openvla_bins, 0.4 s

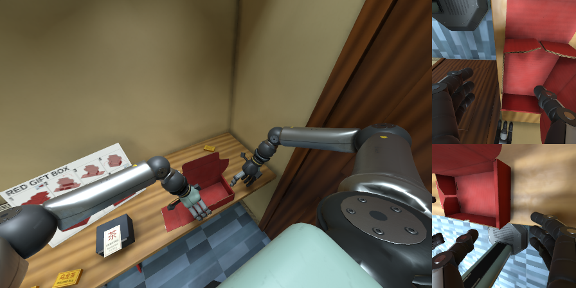R 122 198 768, -44 76 48, 76 3 65, 84, tips 0 -51 145, 23 50 146, 0 50 147, -23 50 147. L -72 273 681, 34 63 70, -44 -56 71, 96, tips 0 58 145, 23 -56 147, 0 -56 147, -23 -56 147. Base. Camera 1550, 0 -75 -66

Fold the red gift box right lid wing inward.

128 127 128 128 128 128 170 128 128 128 128 128 128 128 128 128 128 128 128 142 151 170 127 126 131 194 128 128 128 128 128 128 128 128 128 128 128 128 128 128 128
